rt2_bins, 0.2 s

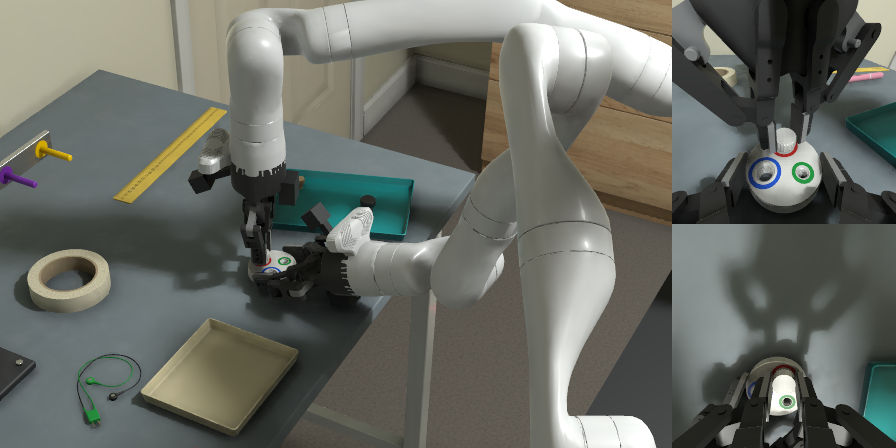R 653 27 849, 1 0 -100, 38 -92 0, 23. L 621 28 821, 93 -1 -37, -1 -100 0, 69. Camera -96 1053 1813, 42 -69 -59, -85 -52 0

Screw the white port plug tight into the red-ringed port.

0 128 128 129 128 128 87 209 128 128 128 128 128 128 75
